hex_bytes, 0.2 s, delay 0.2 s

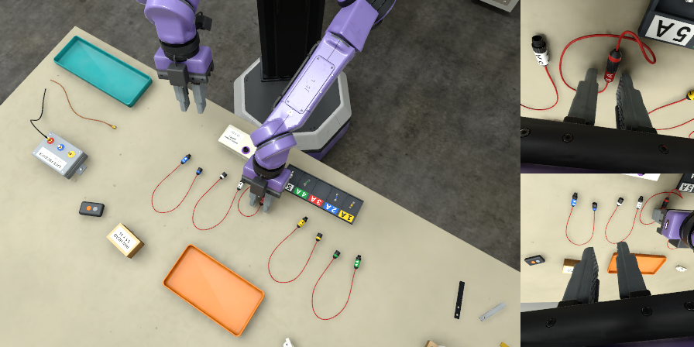R -178 725 425, -1 94 -34, 98 -5 -18, 24. L -53 937 279, -17 93 -34, 89 0 -46, 24. Camera 955, -5 93 35, 100 6 0

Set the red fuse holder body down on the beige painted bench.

800800800800800800BE87E77F873E800800800BDF
